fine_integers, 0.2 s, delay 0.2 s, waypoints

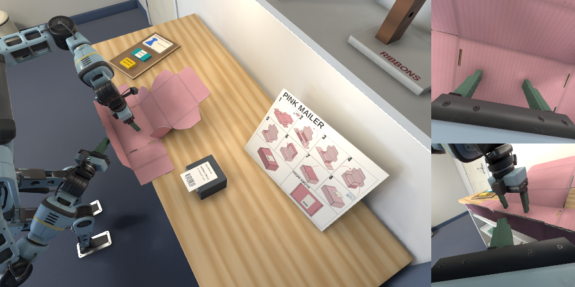R 370 -50 813, 69 72 -11, 72 -69 2, 0. L 501 28 776, 22 1 -98, 3 -100 0, 84. Base. Camera 482 -763 1694, 26 48 -84, 88 -47 0
36955,-4988,81315,-18561,-8111,-16650,0,50067,2841,77646,-31158,-514,-3483,8372,0,0,0

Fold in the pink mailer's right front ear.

35841,-9065,80404,-18301,-9714,-15426,8,50056,2926,75966,-30997,-472,-3399,8446,9,43,-6
